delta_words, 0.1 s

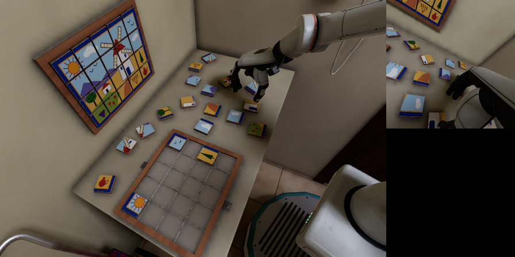R 158 533 564, -1 100 -1, -67 0 74, 67, tips 21 23 177, 34 110 178, 9 111 178, -14 57 94, -30 55 85. Base. Camera 1437, -6 79 60, 100 8 0

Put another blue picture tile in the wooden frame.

R right 28 down 3 away 44 tipaway 1 cw 4 tipright 1 open 1t500500500i500500500m500500500r500500500l500500500 B500500500
